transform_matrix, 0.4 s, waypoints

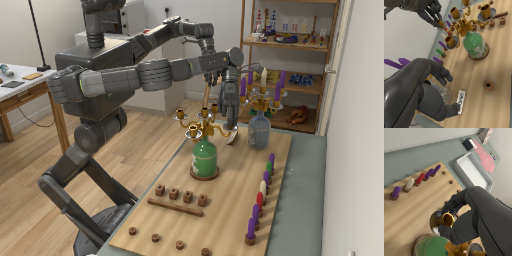R 554 -19 1026, -5 0 -100, 29 -96 -2, 19, tips 15 29 124, 24 62 125, 6 63 125, -10 42 56, -22 41 51. L 378 258 1056, 0 0 -100, -64 77 0, 45, tips 15 -16 124, 24 -76 125, 6 -77 125, -10 -40 66, -22 -39 59. Base. Camera 805 -1046 1571, -32 82 -48, 93 36 -2
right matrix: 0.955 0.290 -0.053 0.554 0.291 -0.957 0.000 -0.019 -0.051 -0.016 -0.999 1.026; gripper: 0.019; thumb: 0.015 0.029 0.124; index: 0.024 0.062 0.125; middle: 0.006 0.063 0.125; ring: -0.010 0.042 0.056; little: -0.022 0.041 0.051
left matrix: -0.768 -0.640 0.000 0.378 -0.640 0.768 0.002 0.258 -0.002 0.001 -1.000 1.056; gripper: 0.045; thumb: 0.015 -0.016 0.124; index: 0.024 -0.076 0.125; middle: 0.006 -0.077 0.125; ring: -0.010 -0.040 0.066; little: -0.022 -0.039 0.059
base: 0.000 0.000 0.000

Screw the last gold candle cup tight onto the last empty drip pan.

right matrix: 0.998 0.006 -0.061 0.553 0.006 -1.000 -0.001 -0.021 -0.061 0.001 -0.998 1.027; gripper: 0.005; thumb: 0.018 0.046 0.119; index: 0.022 0.052 0.123; middle: 0.005 0.055 0.122; ring: -0.010 0.044 0.056; little: -0.021 0.041 0.052
left matrix: -0.769 -0.640 0.001 0.378 -0.640 0.769 0.002 0.258 -0.002 0.001 -1.000 1.056; ring: -0.010 -0.040 0.065; little: -0.021 -0.039 0.059
